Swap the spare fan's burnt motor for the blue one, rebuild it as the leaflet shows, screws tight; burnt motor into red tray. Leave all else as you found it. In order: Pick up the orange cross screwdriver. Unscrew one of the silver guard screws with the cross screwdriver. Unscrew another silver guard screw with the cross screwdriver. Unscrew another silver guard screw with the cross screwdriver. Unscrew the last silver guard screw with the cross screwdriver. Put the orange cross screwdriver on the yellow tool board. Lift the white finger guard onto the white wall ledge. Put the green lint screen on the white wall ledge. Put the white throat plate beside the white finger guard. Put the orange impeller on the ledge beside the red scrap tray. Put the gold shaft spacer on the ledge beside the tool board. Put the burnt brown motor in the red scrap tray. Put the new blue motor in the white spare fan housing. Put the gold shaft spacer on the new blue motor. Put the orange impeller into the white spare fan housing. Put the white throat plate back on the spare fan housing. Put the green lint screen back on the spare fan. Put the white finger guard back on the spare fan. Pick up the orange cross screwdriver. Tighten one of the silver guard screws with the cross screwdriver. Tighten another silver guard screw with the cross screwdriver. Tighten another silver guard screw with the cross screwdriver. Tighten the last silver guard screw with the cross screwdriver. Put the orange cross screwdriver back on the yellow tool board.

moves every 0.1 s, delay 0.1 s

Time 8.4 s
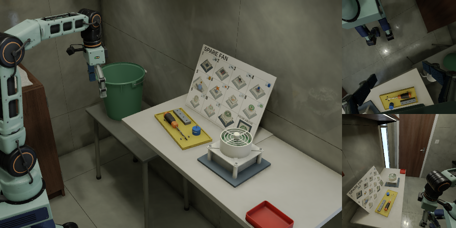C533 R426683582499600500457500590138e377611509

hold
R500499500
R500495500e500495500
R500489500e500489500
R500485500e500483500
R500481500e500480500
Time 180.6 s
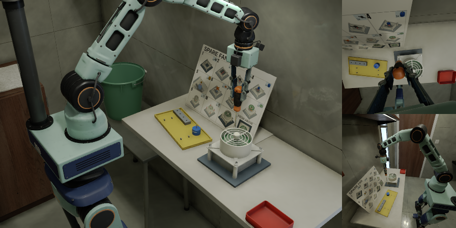C533 R560677562499600500582500442031e481577539

R501502499501440500500
R501502499501440500500
R501502500500440500500
R500502501500440500500
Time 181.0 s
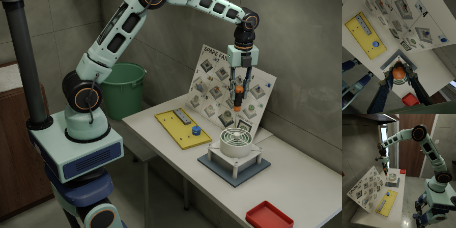C533 R560677562500600500596500528031e483576533

R500502500500441500500
R500502500501441500500
R501502500500440500500
R501502501500440500500
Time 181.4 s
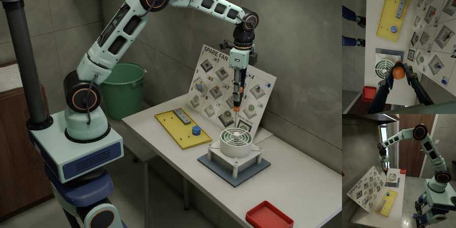C533 R560677562500600500538500592031e485576528

R500502500500441501500e508503483
R500502500500441501500
R500502500501441501500
R500502500501441500500
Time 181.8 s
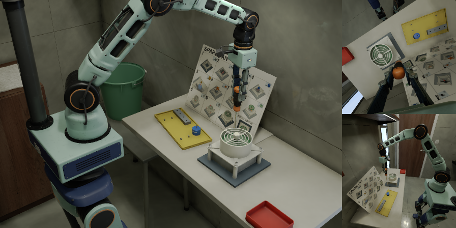C533 R560677562500600501451500587031e487577522

R499502500500441500500
R500502500500440500500
R500502499500441501500
R500502499500440501500
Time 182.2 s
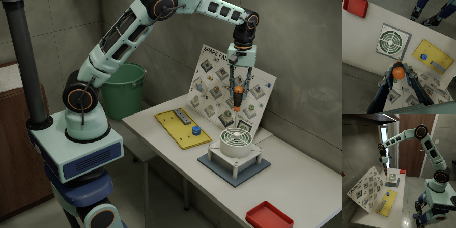C533 R560677562500600501401500517031e490578517

R500502499500441500500e510508483
R500502499500441500500
R500502499500440501500
R500502499500441501500
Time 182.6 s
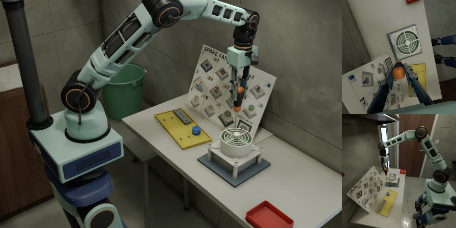C533 R560677562500600501426500433031e493581510

R500502499500442501500
R500502499500441501500
R500501499500445500500
R500498499500469500500
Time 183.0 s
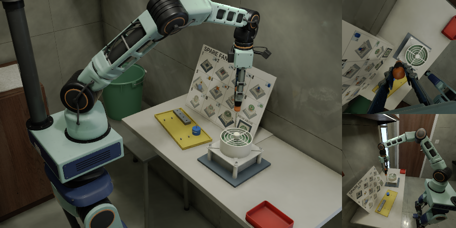C533 R560677562499600500506500400031e497585505

R500495499500497501500
R500495499500527501500
R500497501500548500500
R500499501500556499500
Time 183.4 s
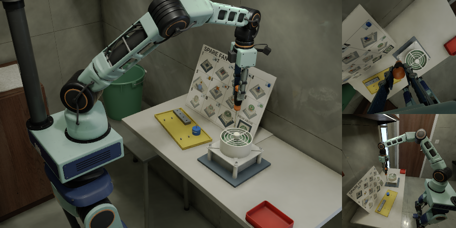C533 R560675562498600501514501401031e497585505

R500499501500558499500e493492510
R500500500500558500500
R500500499500558501500
R500500501500557500500
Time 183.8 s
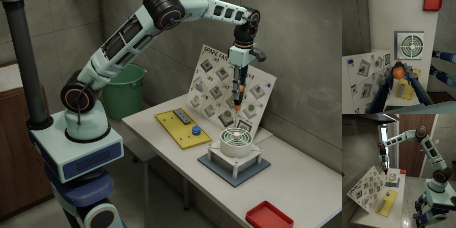C533 R560675562499600501433500426031e493581509

R500499501500557500500
R500499500500559500500
R500499500500558500500
R500500500500558500500
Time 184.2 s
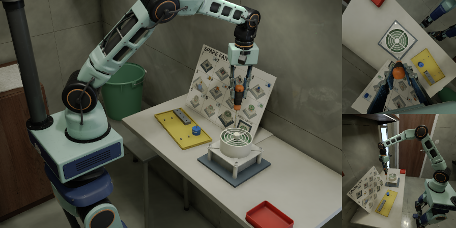C533 R560675562499600502400499504031e490578515

R500500500499558500500
R500500500500559500500
R500500500500558500500
R500500500500558500500e497499509
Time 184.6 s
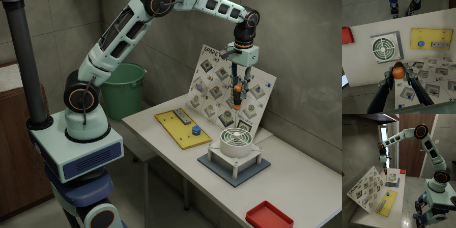C533 R560675562500600501440499580031e487576521

R501499500500558500500
R501499499500558500500
R500499500500559500500
R500500500500559500500
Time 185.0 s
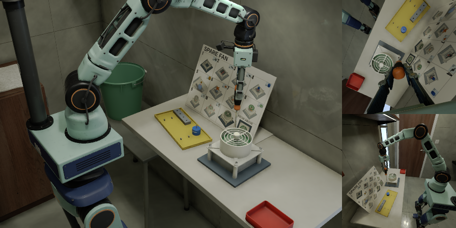C533 R561675562500600501524499597031e485576526

R500500500500557500500
R500500499500557500500
R500500499500559500500
R499500500500559500500
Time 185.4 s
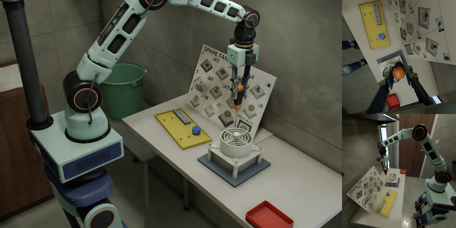C533 R561675562500600500591500542031e483576532

R499500500499558500500
R500500500499558500500
R500500500500557500500
R500500500500557500500e497501508
